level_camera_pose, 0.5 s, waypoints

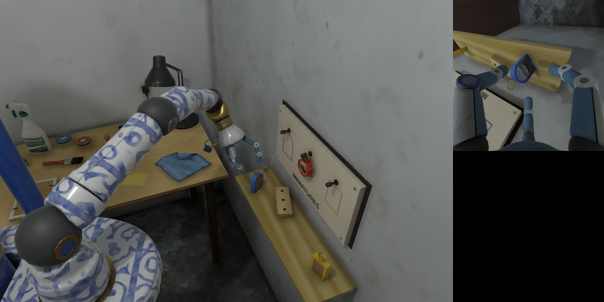R 36 737 858, 42 82 -38, 26 29 92, 76, tips 0 -46 146, 40 23 147, -40 23 146. Base. Camera 820, -3 62 79, 100 4 0
R509684464542582462526529592076t500500500i500500500m500500500 B500500500

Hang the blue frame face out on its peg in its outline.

R514693460542582462526529592064t500508500i493496500m507496500
